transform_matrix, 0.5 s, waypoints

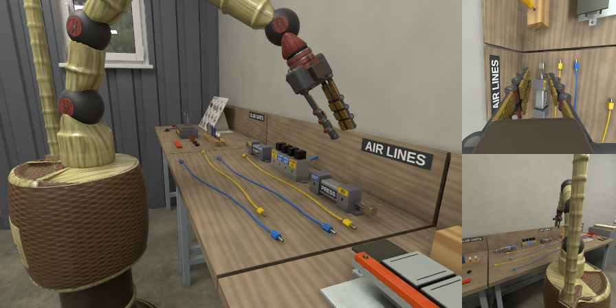R 457 -632 264, 32 -44 -84, -84 28 -46, 34. Base. Camera -179 -942 365, 64 72 -25, 75 -67 0
matrix: -0.442 -0.840 0.317 0.457 -0.854 0.285 -0.436 -0.632 0.276 -0.463 -0.842 0.264; gripper: 0.034
base: 0.000 0.000 0.000

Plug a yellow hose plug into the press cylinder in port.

matrix: -0.442 -0.840 0.316 0.457 -0.854 0.285 -0.436 -0.632 0.276 -0.463 -0.842 0.143
